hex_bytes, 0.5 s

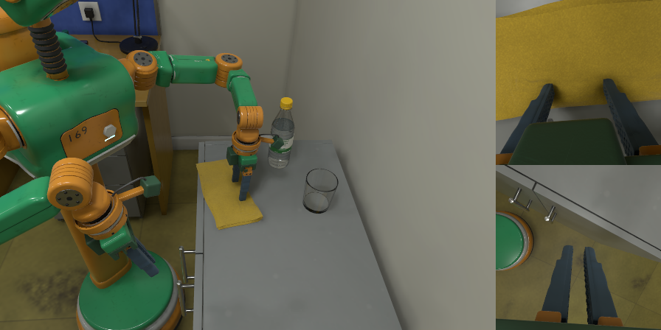R -145 579 342, 31 95 5, 44 -9 -89, 13. L 11 723 668, -8 100 -2, -30 0 95, 59. Camera 738, 3 69 72, 100 -5 0

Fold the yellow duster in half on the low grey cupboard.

803802802800800800D757076317EE800800800440
